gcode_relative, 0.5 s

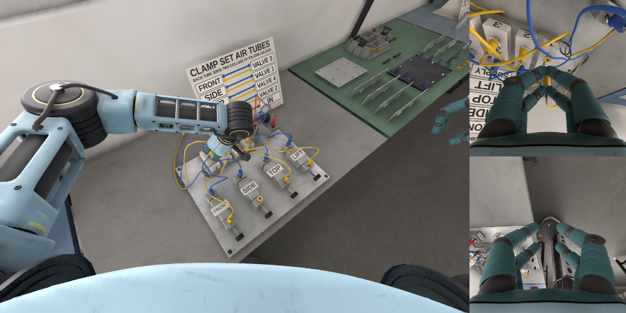R 444 -546 286, -8 12 -99, -83 -56 0, 25, tips 19 -20 131, 19 21 131, -19 20 131, -19 -21 131. L 464 76 147, 23 35 -91, -84 55 0, 0, tips 19 3 132, 19 -8 133, -19 -9 132, -19 4 132. Base. Head 2 57. Camera 124 -1 651, 54 2 -84, 3 -100 0

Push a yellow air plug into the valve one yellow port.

T1 G91 G1 X0.0 Y0.0 Z0.0 A0.0 B0.0 C0.0 S24.6
T2 G91 G1 X0.0 Y0.0 Z0.0 A0.0 B0.0 C0.0 S0.3
T2 M100 (index) 0.0 0.8 0.9
